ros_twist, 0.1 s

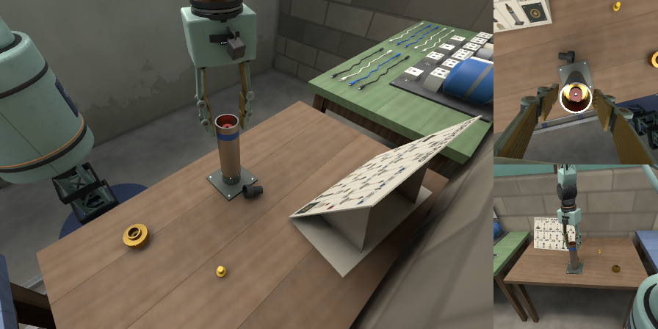R 406 -510 230, 0 0 -100, -92 39 0, 72. Camera 136 -888 584, 44 50 -74, 75 -67 0

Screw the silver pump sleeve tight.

twist: {linear: {x: 0.000, y: 0.000, z: 0.000}, angular: {x: 0.00, y: 0.00, z: 1.55}}
gripper: {position: 0.072}
